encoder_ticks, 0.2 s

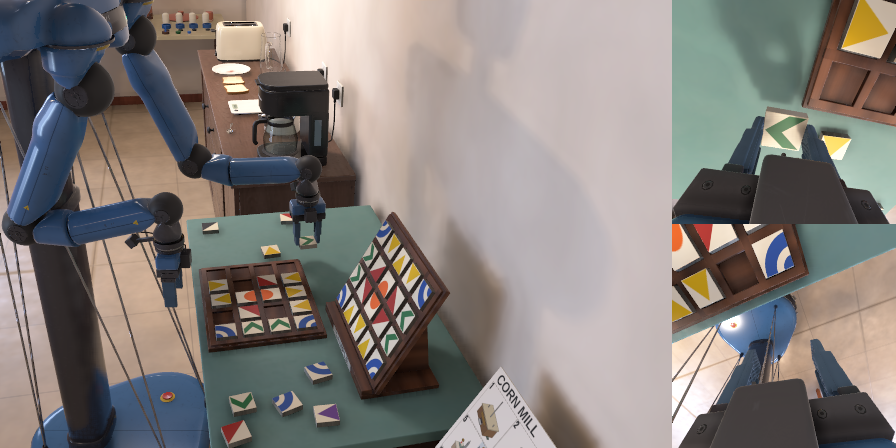R joints 3 -35 141 0 -106 -3, 220 -222 132, 0 0 -100, 0 -100 0, 66. L joints -9 17 81 0 -98 -68, 535 147 69, 0 0 -100, -97 -23 0, 49. Torso joints 779. Base. Camera 521 -1541 1059, 5 87 -49, 100 -3 4
2078,1654,3647,2048,845,2015,66,1948,2238,2969,2045,938,1277,49,779,0,0,2048

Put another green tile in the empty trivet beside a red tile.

2078,1653,3647,2048,845,2015,66,1920,2200,3023,2051,921,1101,39,779,0,0,2048
